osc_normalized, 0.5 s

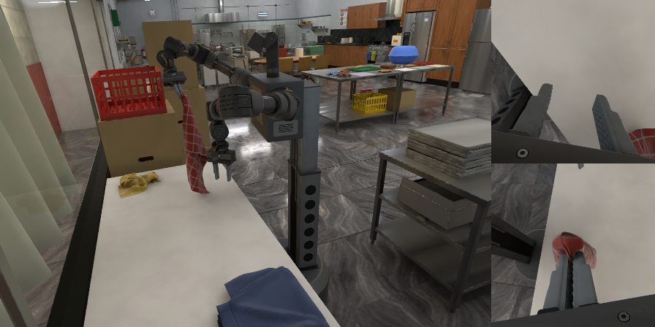R 495 -84 1324, -25 55 -80, 90 43 1, 3. L 363 303 1040, 0 -1 -100, 82 -58 0, 46. Base. Camera 475 1471 1604, -16 -90 -40, -98 20 -5

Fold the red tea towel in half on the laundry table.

[0.026, 0.233, 0.223, 0.152, 0.084, -0.053, 0.90, 0.012, 0.102, 0.004, 0.008, -0.004, 0.068, 0.16, 0.000, 0.000, 0.000]
